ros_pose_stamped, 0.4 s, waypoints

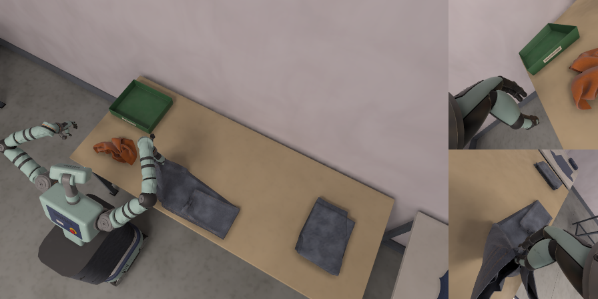R 543 -276 1062, 0 31 -95, 0 -95 -31, 0, tips 11 33 104, 19 43 105, 3 46 104. L 462 313 1021, 0 -1 -100, -99 -16 0, 43, tips 13 -12 105, 18 -67 105, 3 -68 105. Base. Camera 56 -943 2741, 39 20 -90, 48 -88 2
right_pose: {position: {x: 0.5429, y: -0.2764, z: 1.0623}, orientation: {x: -0.988, y: 0.000, z: 0.000, w: 0.156}}
right_gripper: {position: 0.0000}
right_thumb: {thumb_x: 0.0108, thumb_y: 0.0327, thumb_z: 0.1038}
right_index: {index_x: 0.0185, index_y: 0.0431, index_z: 0.1053}
right_middle: {middle_x: 0.0033, middle_y: 0.0460, middle_z: 0.1045}
left_pose: {position: {x: 0.4621, y: 0.3131, z: 1.0208}, orientation: {x: 0.763, y: -0.646, z: 0.004, w: 0.002}}
left_gripper: {position: 0.0433}
left_thumb: {thumb_x: 0.0127, thumb_y: -0.0116, thumb_z: 0.1046}
left_index: {index_x: 0.0175, index_y: -0.0674, index_z: 0.1053}
left_middle: {middle_x: 0.0029, middle_y: -0.0675, middle_z: 0.1054}
base: {forward: 0.0000, left: 0.0000, turn_left: 0.000}

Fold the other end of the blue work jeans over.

right_pose: {position: {x: 0.5427, y: -0.2784, z: 1.0646}, orientation: {x: -0.988, y: 0.001, z: -0.002, w: 0.157}}
right_thumb: {thumb_x: 0.0169, thumb_y: 0.0616, thumb_z: 0.0887}
right_index: {index_x: 0.0157, index_y: 0.0248, index_z: 0.0950}
right_middle: {middle_x: 0.0040, middle_y: 0.0366, middle_z: 0.0996}
left_pose: {position: {x: 0.4621, y: 0.3132, z: 1.0207}, orientation: {x: 0.763, y: -0.646, z: 0.004, w: 0.002}}
left_gripper: {position: 0.0435}
left_thumb: {thumb_x: 0.0128, thumb_y: -0.0117, thumb_z: 0.1046}
left_index: {index_x: 0.0175, index_y: -0.0671, index_z: 0.1054}
left_middle: {middle_x: 0.0029, middle_y: -0.0671, middle_z: 0.1054}
